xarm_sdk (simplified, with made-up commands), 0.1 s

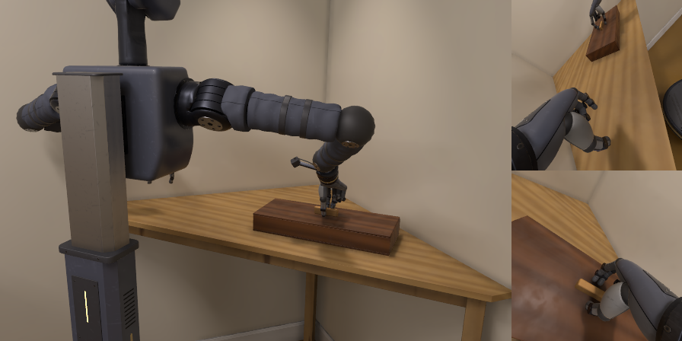R 485 -409 80, 4 4 -100, 100 -8 3, 40, tips 15 20 124, 23 74 125, 7 74 125, -10 40 66, -21 39 60. L 414 193 129, 0 0 -100, -47 89 0, 40, tips 15 -9 125, 15 -84 125, 7 -43 74, -10 -40 66, -21 -39 60. Base. Camera -895 -743 550, 89 38 -24, 40 -92 1
right.set_servo_cartesian([485.0, -409.0, 80.2, 178.1, -2.5, 85.4])
right.set_gripper_position(353)
right.move_thumb(14.6, 19.6, 124.3)
right.move_index(23.4, 74.4, 125.0)
right.move_middle(6.8, 74.4, 125.1)
right.move_ring(-10.1, 40.1, 65.9)
right.move_little(-21.2, 38.8, 59.5)
left.set_servo_cartesian([413.9, 192.8, 128.6, 179.7, 0.0, -152.3])
left.set_gripper_position(352)
left.move_thumb(15.0, -9.0, 124.9)
left.move_index(15.0, -84.4, 125.3)
left.move_middle(6.5, -43.1, 73.9)
left.move_ring(-9.8, -40.1, 66.0)
left.move_little(-21.1, -38.9, 59.5)
base.move(0.0, 0.0, 0.0)

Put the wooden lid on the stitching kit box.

right.set_servo_cartesian([485.1, -409.0, 83.0, 178.1, -2.5, 85.4])
right.set_gripper_position(359)
right.move_thumb(14.6, 18.5, 124.3)
right.move_index(23.3, 73.7, 125.0)
right.move_middle(6.8, 74.5, 125.1)
right.move_ring(-10.2, 40.1, 65.9)
right.move_little(-20.7, 38.6, 59.7)
left.set_servo_cartesian([413.9, 192.7, 128.6, 179.7, 0.0, -152.3])
left.set_gripper_position(349)
left.move_index(15.2, -84.1, 125.3)
left.move_middle(6.5, -43.1, 74.0)
left.move_ring(-9.9, -40.2, 65.6)
left.move_little(-20.8, -38.8, 59.5)
